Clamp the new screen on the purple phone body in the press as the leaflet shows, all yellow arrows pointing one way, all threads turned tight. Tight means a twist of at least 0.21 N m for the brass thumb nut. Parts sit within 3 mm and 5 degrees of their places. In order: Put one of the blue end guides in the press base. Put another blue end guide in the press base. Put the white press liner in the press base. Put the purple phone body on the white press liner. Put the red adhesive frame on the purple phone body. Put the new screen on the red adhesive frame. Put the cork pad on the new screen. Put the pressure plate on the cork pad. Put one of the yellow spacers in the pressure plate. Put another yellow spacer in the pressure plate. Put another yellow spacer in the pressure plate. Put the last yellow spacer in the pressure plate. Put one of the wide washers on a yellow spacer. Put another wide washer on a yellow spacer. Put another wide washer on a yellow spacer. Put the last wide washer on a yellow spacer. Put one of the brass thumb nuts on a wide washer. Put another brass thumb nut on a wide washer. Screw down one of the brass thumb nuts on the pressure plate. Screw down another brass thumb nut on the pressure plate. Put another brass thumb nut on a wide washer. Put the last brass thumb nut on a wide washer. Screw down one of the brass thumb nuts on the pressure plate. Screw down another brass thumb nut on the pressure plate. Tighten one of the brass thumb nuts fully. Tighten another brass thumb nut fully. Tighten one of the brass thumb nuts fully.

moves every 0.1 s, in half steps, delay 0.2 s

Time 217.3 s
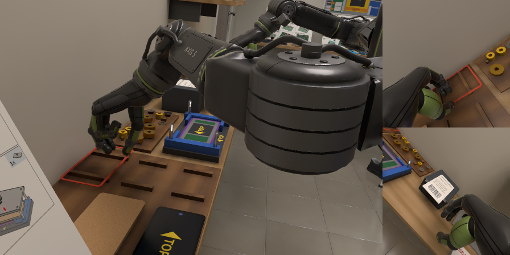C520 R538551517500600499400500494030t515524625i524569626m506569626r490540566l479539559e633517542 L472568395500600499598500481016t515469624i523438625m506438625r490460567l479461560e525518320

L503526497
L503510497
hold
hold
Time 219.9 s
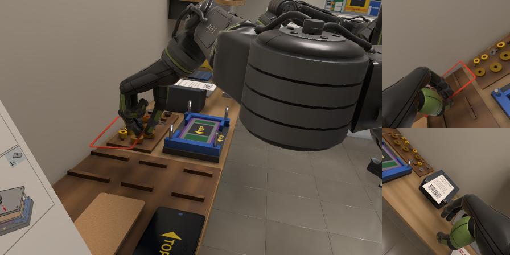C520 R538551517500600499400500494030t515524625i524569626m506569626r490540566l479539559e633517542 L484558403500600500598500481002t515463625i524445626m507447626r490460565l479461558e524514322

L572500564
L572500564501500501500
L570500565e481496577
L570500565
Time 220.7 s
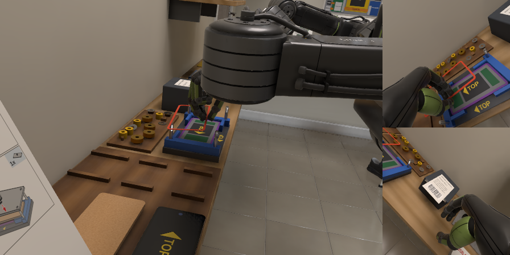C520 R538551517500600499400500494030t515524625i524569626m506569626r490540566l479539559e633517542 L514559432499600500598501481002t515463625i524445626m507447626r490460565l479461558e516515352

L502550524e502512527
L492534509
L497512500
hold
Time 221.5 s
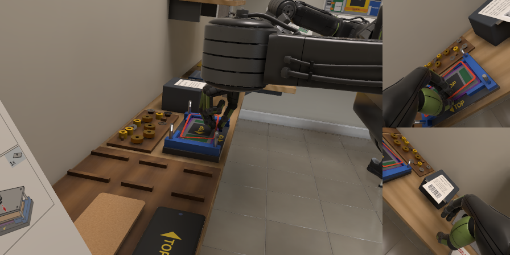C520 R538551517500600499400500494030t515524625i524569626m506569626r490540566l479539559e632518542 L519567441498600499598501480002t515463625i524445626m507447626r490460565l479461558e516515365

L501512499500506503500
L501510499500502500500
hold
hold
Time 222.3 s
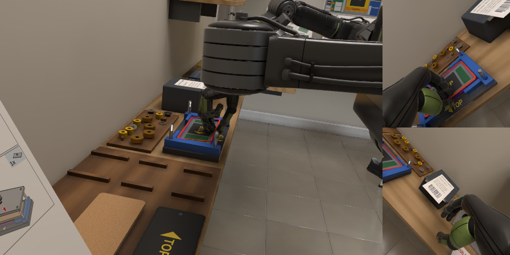C520 R538551517500600499400500494030t515524625i524569626m506569626r490540566l479539559e632518542 L519570441497600498596502473002t515463625i524445626m507447626r490460565l479461558e516516364

Lt500505500i500494500m500494500
Lt500505500i500493500m500492500r500500501l500500501
Lt500502500i500494500m500493500
Lm500497500
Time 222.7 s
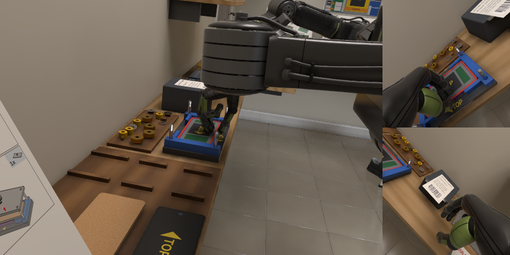C520 R538551517500600499400500494030t515524625i524569626m506569626r490540566l479539559e632518542 L519570441497600498596502473010t515467625i524441625m507442626r490460565l479461558e516516364

Li500497500
hold
Lm500501500
Li500501501
Li500502501
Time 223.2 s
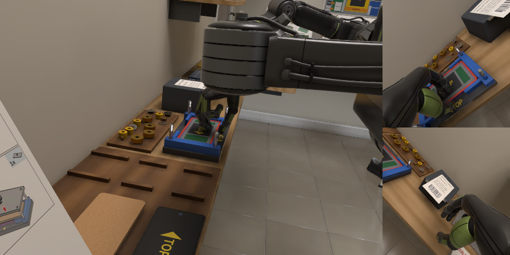C520 R538551517500600499400500494030t515524625i524569626m506569626r490540566l479539559e632518542 L519570441497600498596502473016t515468625i524436625m507438626r490460565l479461559e516516364

L503496494t500506500i500496500m500494500
L511488477t500518500i500484500m500482500
L515478453t500529500i500473500m500471500
L506480419501498501500t500529499i500471499m500475500
L494490394501496501500t500519499i500482499m500482499e506490399
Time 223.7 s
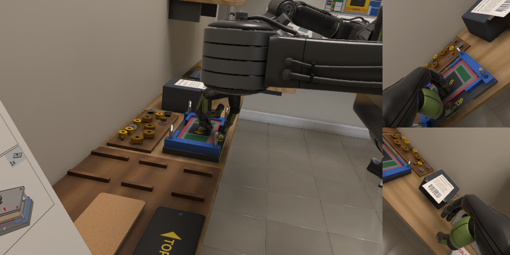C520 R538551517500600499400500494030t515524625i524569626m506569626r490540566l479539559e632518542 L520569439497600498596502472028t515474625i524431626m507432626r490460565l479461559e516516363

L487496384e515486381
L485496383501498499500
L485496383
L484494384500496500500
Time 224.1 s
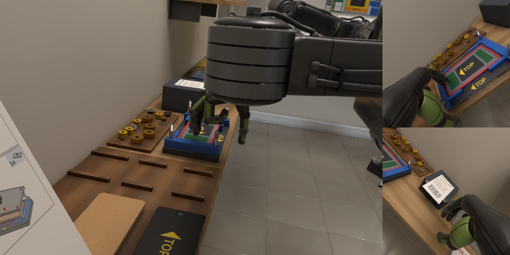C520 R538551517500600499400500494030t515524625i524569626m506569626r490540566l479539559e632517542 L519566419496600499597503474083t515502624i524404625m507405625r490460565l479461559e517513342

L481494384e573494370
L478496384500496500500e589490374
L476496384e604492384
L471496386500498500500
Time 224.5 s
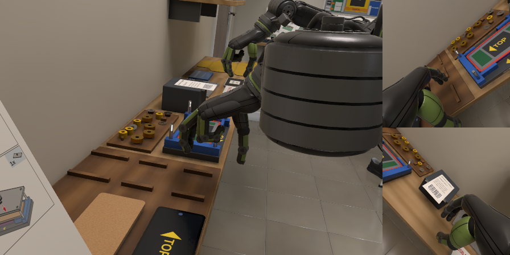C520 R538551517500600499400500494030t515524625i524569626m506569626r490540566l479539559e633517542 L515565394497600500597503476084t515503624i524404625m507404625r490460565l479461559e529513312

L469496386500496500500
L467496385
L469494386501496499500
L469496392
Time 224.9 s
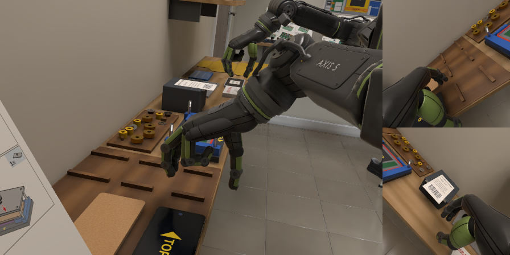C520 R538551516500600499400500494030t515524625i524569626m506569626r490540566l479539559e633517542 L509565370497600500598503478084t515503624i524404625m507404625r490460565l479461559e553512290

L466506414500498500500
L467514443
L478512473
hold
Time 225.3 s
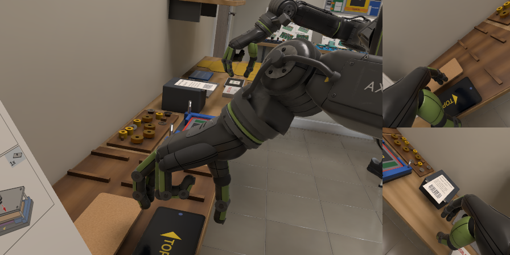C520 R538551516500600499400500494030t515524625i524569626m506569626r490540566l479539559e633517542 L502565347497600501598503480084t515503624i524404625m507404625r490460565l479461559e573512281

hold
L500498500
L500502500
L504516501
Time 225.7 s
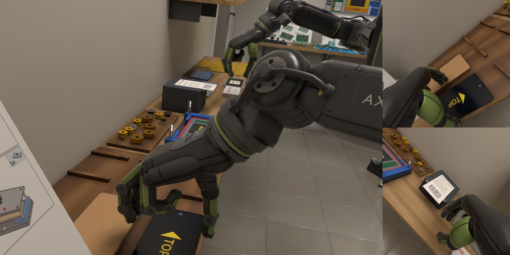C520 R538551516500600499400500494030t515524625i524569626m506569626r490540566l479539559e633517542 L500566344498600501598503481084t515503624i524404625m507404625r490460565l479461559e574512281

L509530503
L506528503
L501520501
L497514500
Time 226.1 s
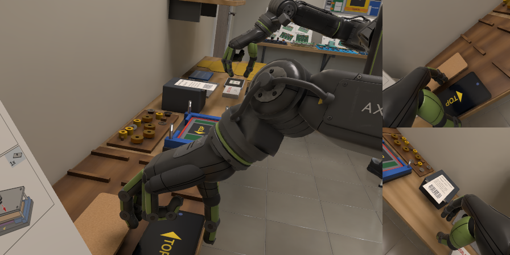C520 R538551516500600499400500494030t515524625i524569626m506569626r490540566l479539559e633517542 L501570344497600501598503481084t515503624i524404625m507404625r490460565l479461559e574512281

L497510500
L499510501
L501512501
hold
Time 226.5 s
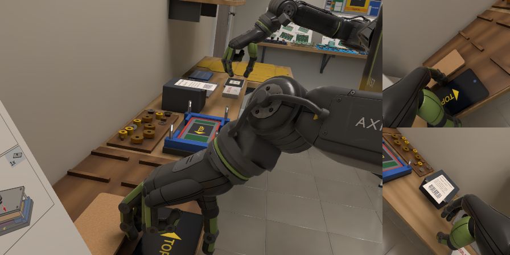C520 R538551516500600499400500494030t515524625i524569626m506569626r490540566l479539559e633517542 L500573344497600501598503481084t515503624i524404625m507404625r490460565l479461559e573513281

L501502499
hold
L500500500t500488500i500512500m500512500
Lt500495500i500502500m499502500
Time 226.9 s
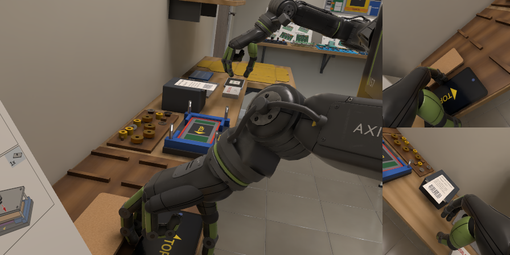C520 R538551516500600499400500494030t515524625i524569626m506569626r490540566l479539559e633517542 L501575344497600501598503481084t515503624i524404625m507404625r490460565l479461559e573513281

Lt500496500i500503500m500504500
Lt500498500i500501500m500501500
Lt500493501i500505500m500505500r500500499l500500499
Lt500488501i500506501m500506500r500500497l501500497
Lt500487501m500506500
Li499506500r500500497
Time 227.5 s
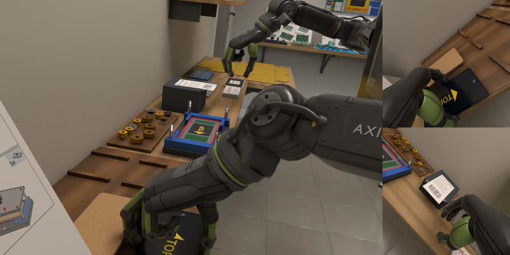C520 R538551516500600499400500494030t515524625i524569626m506569626r490540566l479539559e633517542 L501575344497600501598503481073t515498624i524409625m507409625r490460565l479461559e573513281

Lm500507500r500500497l501499498
Lt501489500l501499498
Lr500500497l500500498
Ll500500498
Lm499506499r500499497l500500498
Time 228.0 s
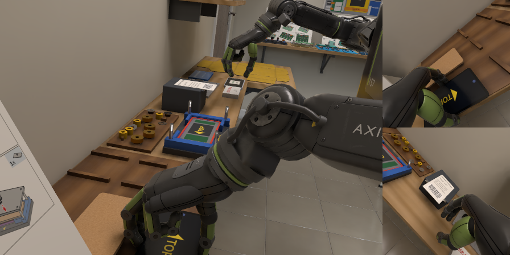C520 R538551516500600499400500494030t515524625i524569626m506569626r490540566l479539559e633517542 L501575344497600501598503481071t515497625i523410625m507410626r490460560l479460555e573513281

L499500501
hold
Lt500488500r499499499l500499499
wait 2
L501484504500506500500r500499499l500499499
L502470513500516500500
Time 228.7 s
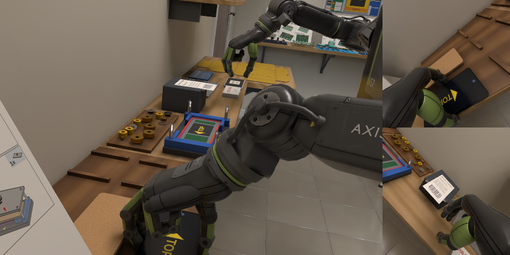C520 R538551516500600499400500494030t515524625i524569626m506569626r490540566l479539559e633517542 L500575345497600501598503481071t515497625i523410625m506410625r490459557l478459552e572513281

L502470538500540500500
L505476564500568500500
L505478581500586500500
Re499500501 L504476585500594500500e440494522
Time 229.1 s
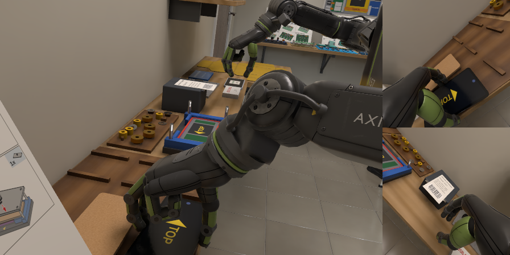C520 R538551516500600499400500494030t515524625i524569626m506569626r490540566l479539559e633517542 L501571349498600501594502466071t515497625i523410625m506410625r490458556l478458551e572513281

L504476590501598501500
L504474590501598501500
L507476590501598499500t499488500i501505501m501505500r500499499
L508476592501598499500
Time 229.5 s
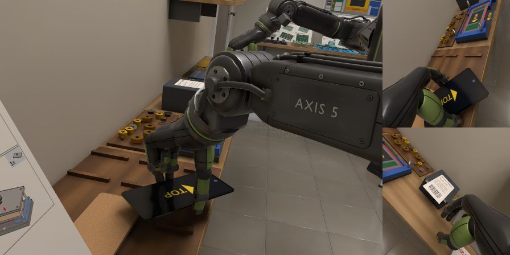C520 R538551516500600499400500494030t515524625i524569626m506569626r490540566l479539559e633517542 L502567367499600502552503415071t515497625i523410625m506410625r490458556l478458551e560512286

L509478597501598499500e393500594
L510478602500598500500e393498613
L512476606501598501500e400498632
L514476609501598501500e412500651
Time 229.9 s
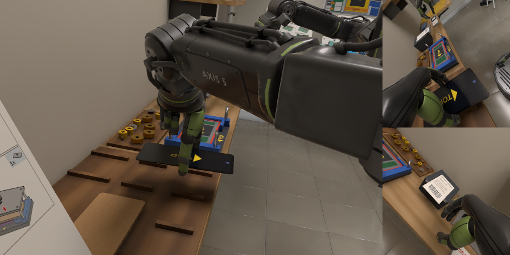C520 R538551516500600499400500494030t515524625i524569626m506569626r490540566l479539559e633517542 L504562387502600503481503402071t514496625i524410626m507410625r490457556l478458551e537512302

L514474612500598500500e430492669
L514478612500596500500e448488686
L514478612500596500500e475488693
L516482607500594500500t501489500i499506500m499506499e499486702
